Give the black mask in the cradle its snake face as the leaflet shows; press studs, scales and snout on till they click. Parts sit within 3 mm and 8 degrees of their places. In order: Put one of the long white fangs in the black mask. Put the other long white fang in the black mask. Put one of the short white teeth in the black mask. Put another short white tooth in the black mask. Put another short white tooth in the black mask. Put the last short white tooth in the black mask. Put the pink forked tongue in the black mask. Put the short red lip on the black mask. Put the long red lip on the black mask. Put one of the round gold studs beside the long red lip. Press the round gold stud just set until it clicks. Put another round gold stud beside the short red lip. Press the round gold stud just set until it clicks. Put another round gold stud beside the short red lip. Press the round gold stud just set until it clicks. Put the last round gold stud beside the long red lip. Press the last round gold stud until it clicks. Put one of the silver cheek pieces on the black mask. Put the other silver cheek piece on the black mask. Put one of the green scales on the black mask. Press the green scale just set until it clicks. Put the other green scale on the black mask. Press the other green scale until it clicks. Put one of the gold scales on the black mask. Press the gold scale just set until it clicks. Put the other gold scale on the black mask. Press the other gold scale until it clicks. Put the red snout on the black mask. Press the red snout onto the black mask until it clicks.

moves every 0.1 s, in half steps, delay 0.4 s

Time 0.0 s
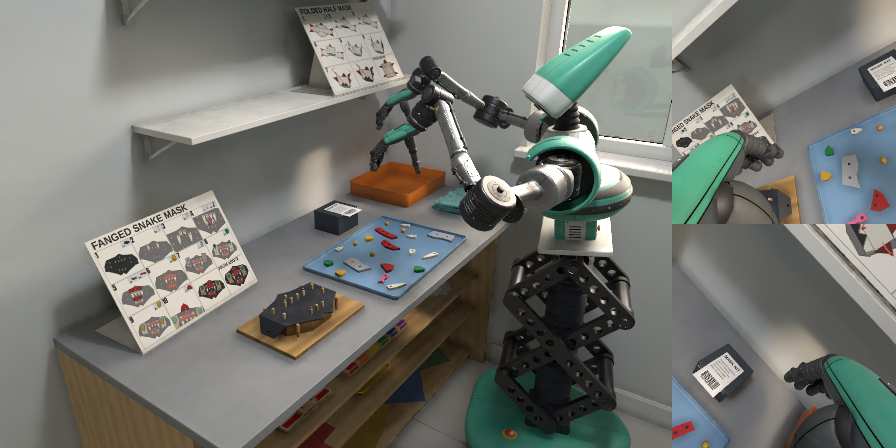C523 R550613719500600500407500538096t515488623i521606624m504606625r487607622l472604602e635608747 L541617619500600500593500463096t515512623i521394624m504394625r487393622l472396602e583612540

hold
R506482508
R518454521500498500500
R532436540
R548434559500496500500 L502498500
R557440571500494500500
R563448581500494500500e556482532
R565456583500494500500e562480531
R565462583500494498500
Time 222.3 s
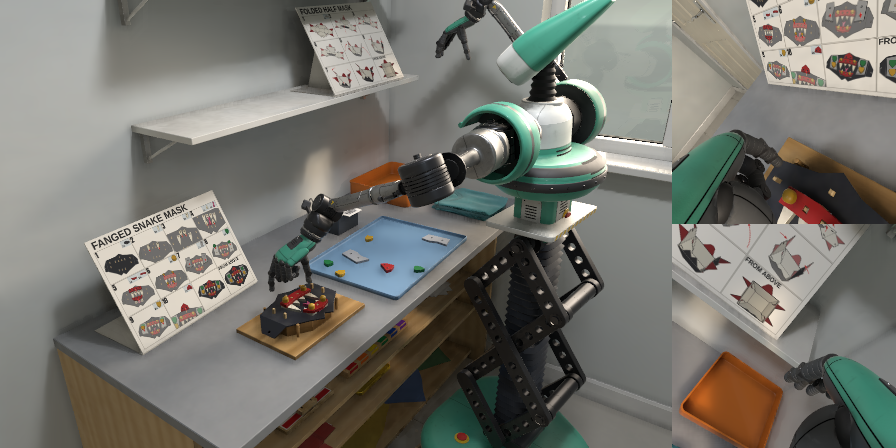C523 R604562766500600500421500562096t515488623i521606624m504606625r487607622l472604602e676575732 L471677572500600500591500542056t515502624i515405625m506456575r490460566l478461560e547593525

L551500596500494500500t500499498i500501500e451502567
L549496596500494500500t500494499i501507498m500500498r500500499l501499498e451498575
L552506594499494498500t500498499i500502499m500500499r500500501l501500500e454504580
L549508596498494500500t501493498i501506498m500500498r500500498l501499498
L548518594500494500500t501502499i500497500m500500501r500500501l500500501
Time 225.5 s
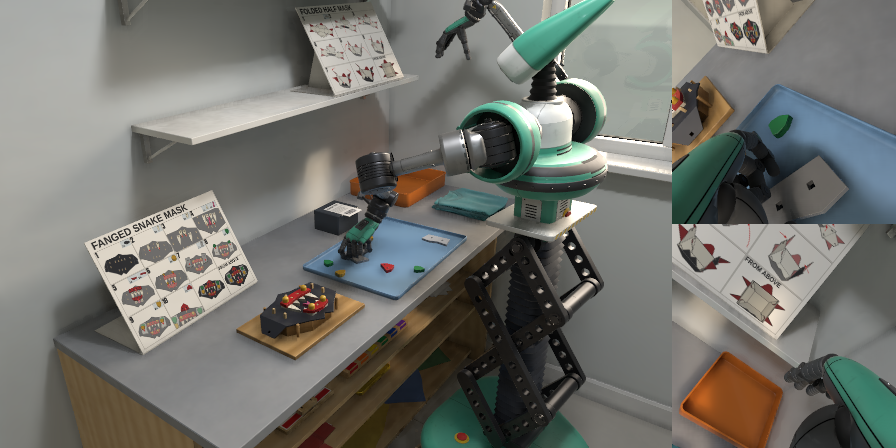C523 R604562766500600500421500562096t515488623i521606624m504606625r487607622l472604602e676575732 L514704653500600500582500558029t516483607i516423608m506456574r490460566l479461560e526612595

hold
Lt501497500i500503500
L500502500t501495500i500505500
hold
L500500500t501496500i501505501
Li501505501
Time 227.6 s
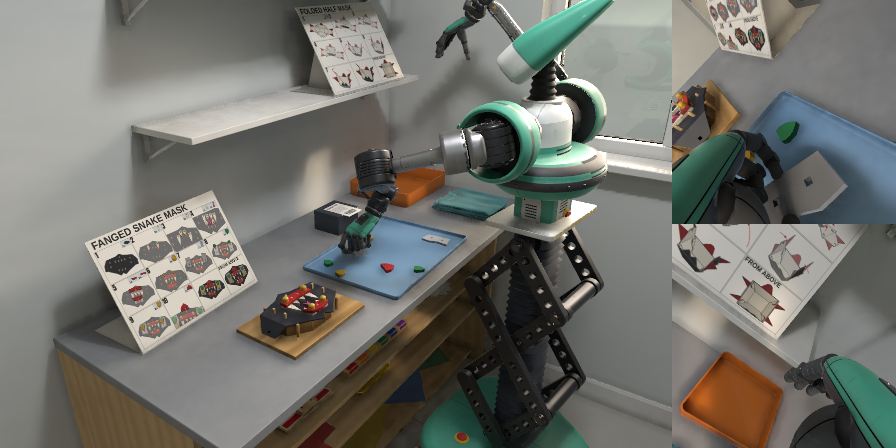C523 R604562766500600500421500562096t515488623i521606624m504606625r487607622l472604602e676575732 L514699653500600500582500558020t517478607i519429608m506456565r490459558l479460553e525610594

L464446419500490500500e495464417
L462450417498490500500r500498499e502468414
L461454415498492500500e508470414
L459462412498492500500
L458472410498490500500
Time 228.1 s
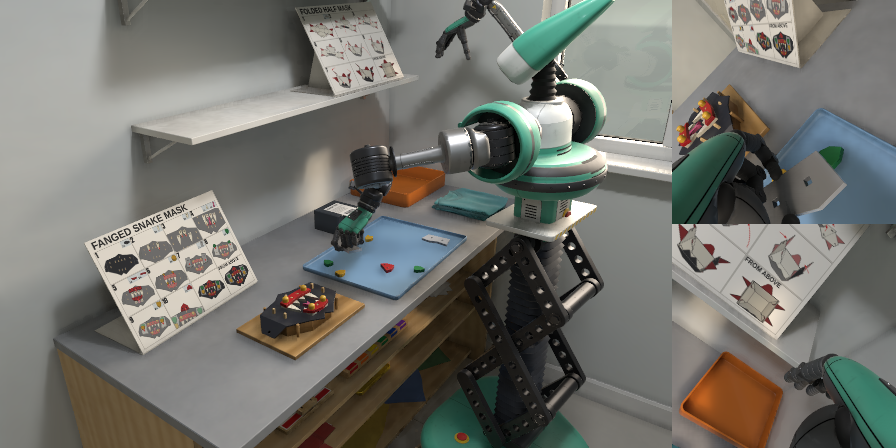C523 R604562766500600500421500562096t515488623i521606624m504606625r487607622l472604602e676575732 L507688639500600500579501562021t517478607i518429608m507455563r490458557l478458551e522603581

L456480409498490500500
L456490407500490500500
L455496405500490500500
L455500405498490500500
L455500405498490501500
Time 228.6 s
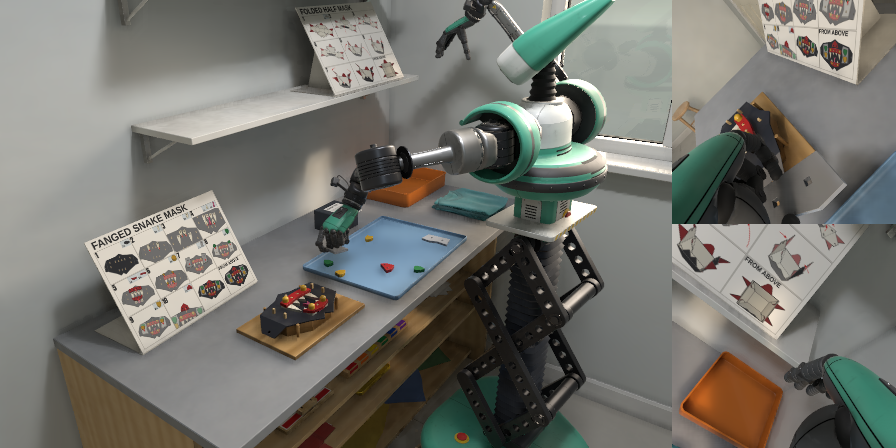C523 R604562766500600500421500562096t515488623i521606624m504606625r487607622l472604602e676575732 L496678615500600499573501568021t517478607i518429608m507455562r490457556l478458551e525597558

L455498405500490502500
L455500405500490502500
L455500405498490500500
L455500405498490500500
L454500407500490502500
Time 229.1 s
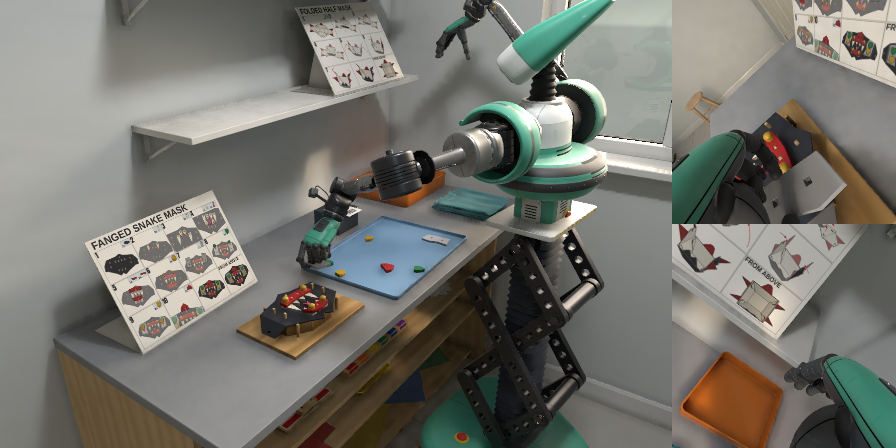C523 R604562766500600500421500562096t515488623i521606624m504606625r487607622l472604602e676575732 L484677590500600498567502574021t517478607i518429608m507455562r490457556l478458551e533595540

L456504407500490502500
L461516415500492502500
L466528426500492502500
L480540456
L493544486
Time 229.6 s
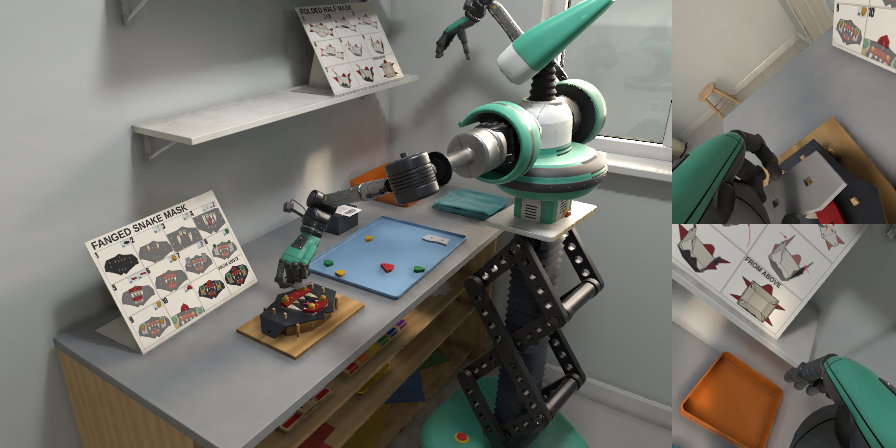C523 R604562766500600500421500562096t515488623i521606624m504606625r487607622l472604602e676575732 L471677564500600497560502580021t517478607i518429608m507455562r490457556l478458551e541594531

L500530500
hold
hold
hold
L500500500502500499500
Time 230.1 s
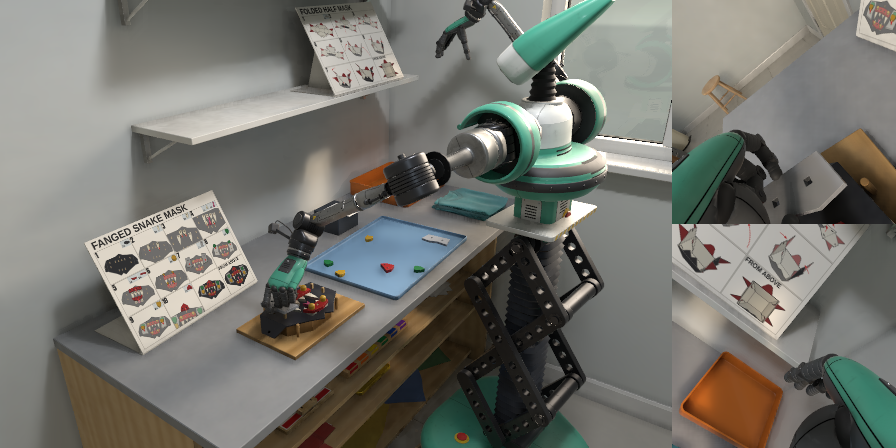C523 R604562766500600500421500562096t515488623i521606624m504606625r487607622l472604602e676575732 L466686551500600497556503583021t517478607i518429608m507455562r490457556l478458551e540594531

L500502502505502495500
L499504504508504494500
L499502504506504493500
hold
L502500500502500499500
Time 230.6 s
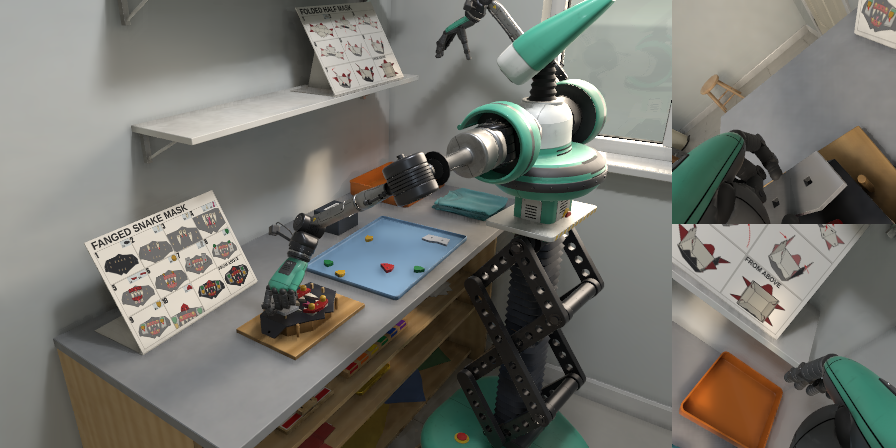C523 R604562766500600500421500562096t515488623i521606624m504606625r487607622l472604602e676575732 L466687551501600498556501583021t517478607i518429608m507455562r490457556l478458551e540595532

hold
hold
hold
hold
L500504500498500501500
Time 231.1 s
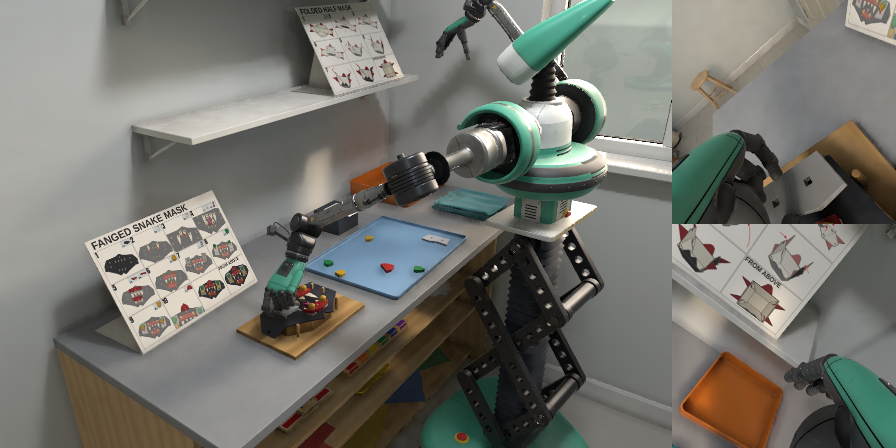C523 R604562766500600500421500562096t515488623i521606624m504606625r487607622l472604602e676575732 L466688552505600502558496582021t517478607i518429608m507455562r490457556l478458551e540594532

L500508500497502503500t502479491i502520491
L500512500
L500514498500500502500
L500512500
L500510500
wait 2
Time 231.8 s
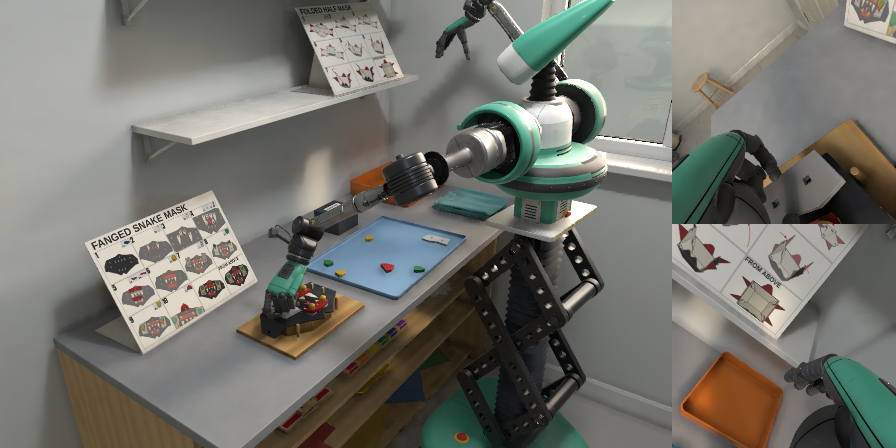C523 R604562766500600500421500562096t515488623i521606624m504606625r487607622l472604602e676575732 L466690552503600501558498581021t518478607i517429608m507455562r490457556l478458551e540595532

L500502500t501484494i503515494
Lt500494498i501506498
Lt500501500i500499500
Lt500502500
Lt500502500i499498500
L500496500t499503500i499498500
